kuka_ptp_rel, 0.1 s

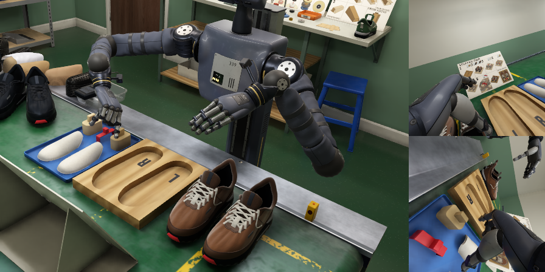R joints 66 61 -63 112 91 -55 -56, 532 -187 886, 48 1 -88, -2 100 0, 72, tips 15 -12 123, 16 105 124, 6 43 74, -10 40 66, -21 39 60. L joints 41 48 -7 131 60 -81 48, 503 199 1051, 32 -47 -82, -92 5 -39, 96, tips 15 12 123, 21 -106 124, 4 -106 125, -13 -107 122, -28 -104 102. Torso joints 580. Base. Camera 1322 759 1608, -71 -49 -51, -61 79 9

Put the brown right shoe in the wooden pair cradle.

R: GRIP(71.5)
L: PTP_REL {A1 2.50, A2 1.44, A3 -3.76, A4 -1.56, A5 3.20, A6 0.88, A7 -7.65}
